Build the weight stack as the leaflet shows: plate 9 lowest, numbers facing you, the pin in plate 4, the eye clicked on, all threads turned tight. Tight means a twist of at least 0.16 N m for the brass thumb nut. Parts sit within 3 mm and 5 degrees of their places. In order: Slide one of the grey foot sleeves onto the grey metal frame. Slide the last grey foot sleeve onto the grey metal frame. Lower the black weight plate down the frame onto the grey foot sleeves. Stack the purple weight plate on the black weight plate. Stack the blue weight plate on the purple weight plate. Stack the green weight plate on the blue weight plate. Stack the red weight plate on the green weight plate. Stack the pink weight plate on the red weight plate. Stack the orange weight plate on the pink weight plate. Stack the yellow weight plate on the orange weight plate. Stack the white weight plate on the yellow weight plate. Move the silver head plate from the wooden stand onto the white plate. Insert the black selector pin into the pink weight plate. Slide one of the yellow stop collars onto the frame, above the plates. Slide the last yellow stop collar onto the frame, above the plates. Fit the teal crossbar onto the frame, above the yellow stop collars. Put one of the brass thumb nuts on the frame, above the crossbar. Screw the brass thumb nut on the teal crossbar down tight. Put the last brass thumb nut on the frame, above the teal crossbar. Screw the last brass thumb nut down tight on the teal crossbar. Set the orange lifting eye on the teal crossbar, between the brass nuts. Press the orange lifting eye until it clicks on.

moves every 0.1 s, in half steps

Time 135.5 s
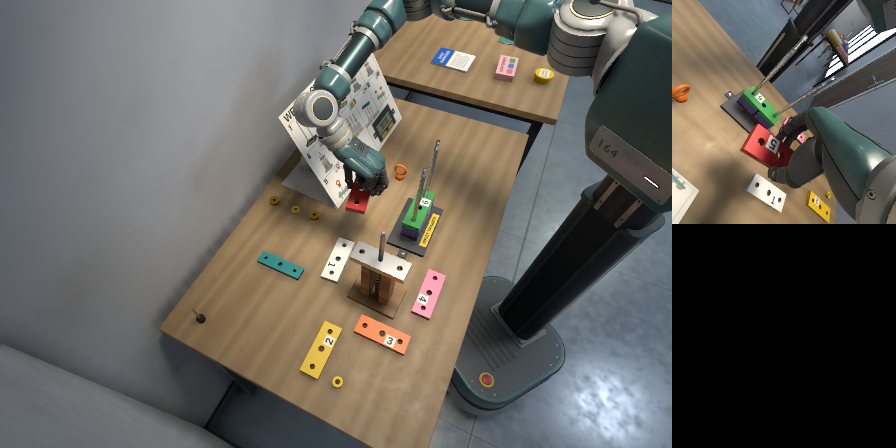C555 R511671392500600490596497472038t515512625i524564626m506565626r490541558l480538554e539595456

R446394449498484502500e458486460
R445396451498484500500
R451404452498486500500
R456416457500490502500
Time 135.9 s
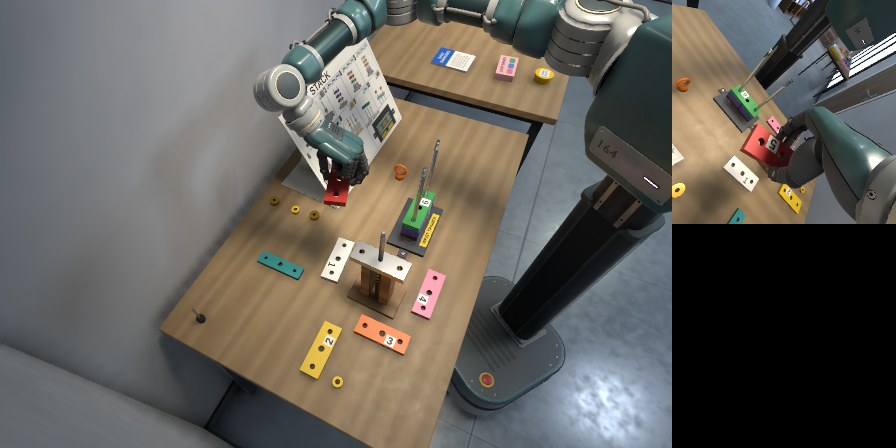C555 R499650381501599489598497483038t515512625i524564626m506565626r490541558l480538554e529592446

R467432466500494502500
R473446474
R484464482500498500500
R490478488
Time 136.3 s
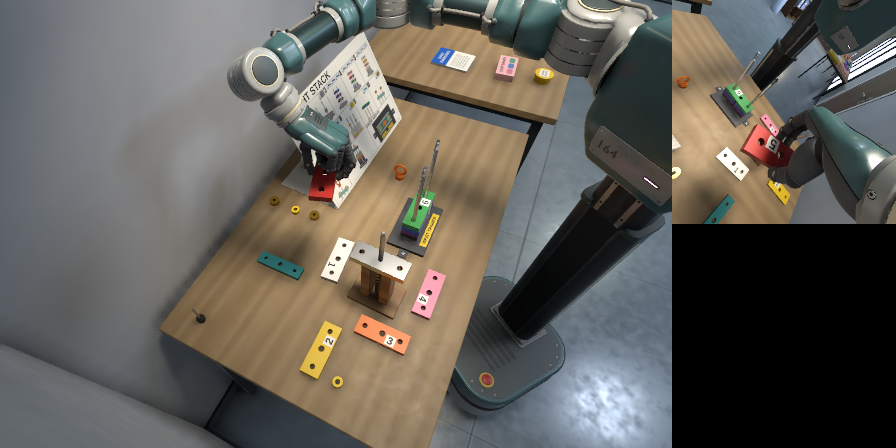C555 R493640376501599489599497485038t515512625i524564626m506565626r490541558l480538554e524590439

R497488493
hold
hold
hold
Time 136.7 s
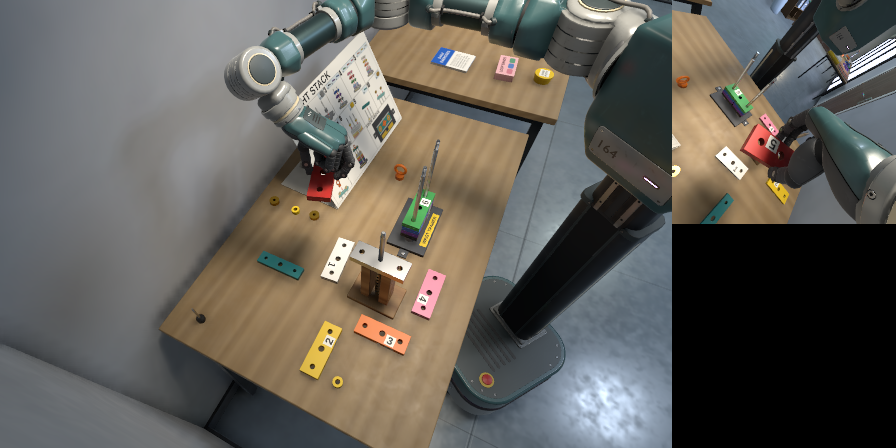C555 R493640376501599489599497485038t515512625i524564626m506565626r490541558l480538554e524589438

B498503497
B491510489
B481520477
B471530466
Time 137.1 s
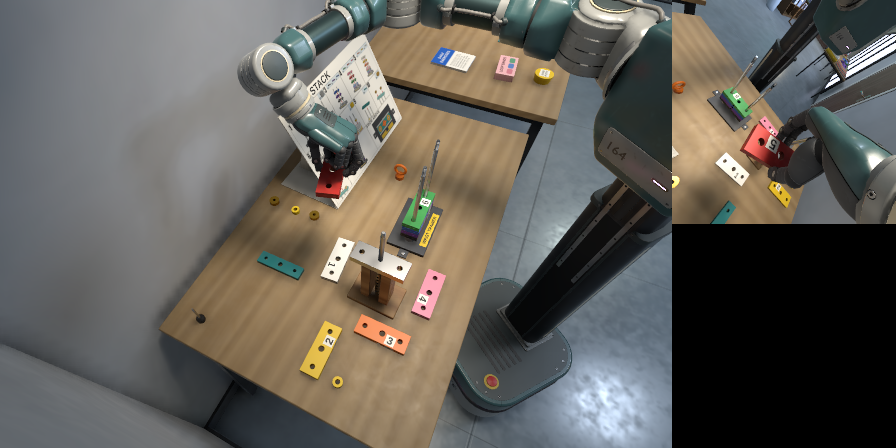C555 R500640379501599489598497480038t515511625i524564626m506565626r490541558l480538554e531589440

B464538457
B461543451
B460545449
B461544450
